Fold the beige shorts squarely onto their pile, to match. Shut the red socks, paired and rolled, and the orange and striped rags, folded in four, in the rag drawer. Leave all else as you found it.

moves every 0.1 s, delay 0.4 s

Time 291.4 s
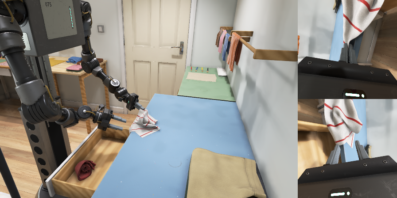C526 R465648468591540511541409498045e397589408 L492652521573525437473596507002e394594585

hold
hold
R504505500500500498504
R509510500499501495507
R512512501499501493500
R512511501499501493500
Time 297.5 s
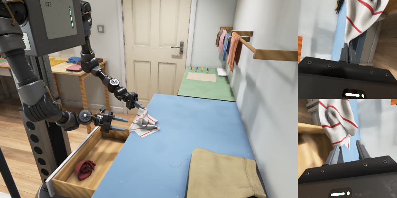C526 R469648469596527508528404500050e392593416 L491647519574523437476597507002e392594586

L494462488499501494500e486498499
L494461488498500494500
L494463488498500494500
L494463488498500495500
L495464489499500495500
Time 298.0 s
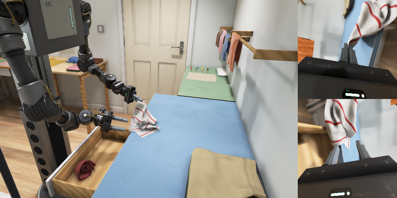C526 R469648469596527508527404500050e392593416 L488629514575516436484599505002e385593587

L495467490499500495500
L496470491498500495500
L496474492498500496500
L497478493499500497500
L498487496
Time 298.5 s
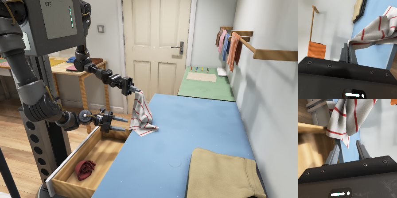C526 R469648469596527508527404500050e392593416 L486612508576508436492600503002e381592586

hold
L499499500499500499500
hold
L500500500
hold
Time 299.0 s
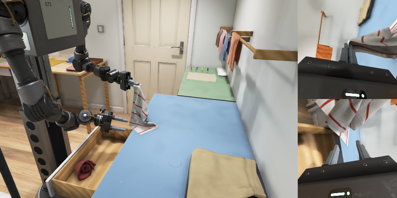C526 R469648469596527508527404500050e392593416 L484603506577504436496600501002e379592585

hold
hold
hold
hold
hold
